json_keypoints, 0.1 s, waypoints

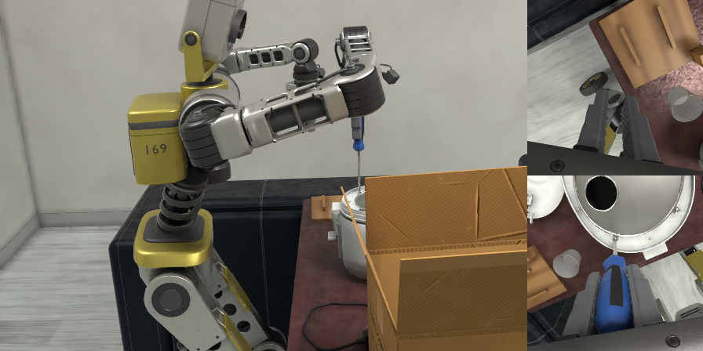R 376 42 322, 1 1 -100, -34 -94 -1, 24. L 290 391 243, -1 0 -100, 69 -73 0, 15. Base. Camera 128 -1618 817, 1 94 -33, 100 -4 -7
{"right": {"points": [375.2, 40.8, 441.7, 383.5, 62.9, 322.0, 368.5, 21.6, 321.4]}, "left": {"points": [290.8, 390.7, 363.1, 301.9, 378.0, 243.1, 278.2, 403.1, 243.2]}, "base": [0.0, 0.0, 0.000]}

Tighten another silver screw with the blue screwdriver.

{"right": {"points": [374.3, 36.9, 436.7, 379.7, 48.0, 316.9, 370.3, 30.4, 316.5]}, "left": {"points": [291.2, 390.2, 362.8, 302.2, 377.5, 242.8, 278.5, 402.6, 242.9]}}
